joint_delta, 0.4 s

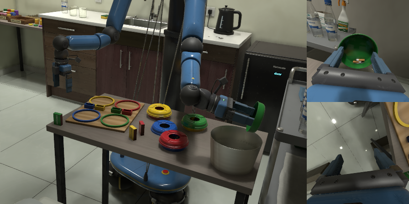R joints 0 17 79 0 -96 0, 539 -214 67, 0 0 -100, 0 100 0, 94. L joints 36 31 47 -81 -79 -80, 409 717 197, -43 88 -19, 90 44 0, 84. Torso joints 729. Base. Camera 1424 1099 653, -72 -58 -38, -65 76 7

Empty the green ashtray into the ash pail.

L486455497319522583506 B500500500
